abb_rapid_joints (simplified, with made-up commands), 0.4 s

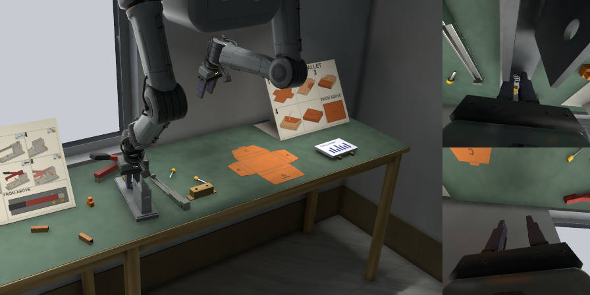R joints -27 -5 -11 122 40 -70 -45, 336 -221 267, 37 -3 -93, -16 98 -9, 42. L joints -29 1 -11 85 4 -38 -9, 240 164 43, 30 -8 -95, 27 96 0, 16. Torso joints 678. Base. Camera -1145 941 970, 68 -58 -45, -63 -77 4
T_ROB_R: MoveAbsJ [-27.4,-5.2,-10.8,122.0,40.0,-69.5,-45.3], v10, fine, tool0;
T_ROB_R: g_MoveTo 42.5;
T_ROB_L: MoveAbsJ [-28.9,0.8,-11.5,84.5,4.0,-38.1,-8.7], v10, fine, tool0;
T_ROB_L: g_MoveTo 15.5;
Set_torso [677.8];
Set_base [0.0,0.0,0.0];

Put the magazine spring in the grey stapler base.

T_ROB_R: g_MoveTo 42.9;
T_ROB_L: MoveAbsJ [-28.8,0.8,-11.1,84.6,3.3,-38.6,-8.4], v10, fine, tool0;
T_ROB_L: g_MoveTo 41.5;
Set_base [0.0,0.1,0.0];
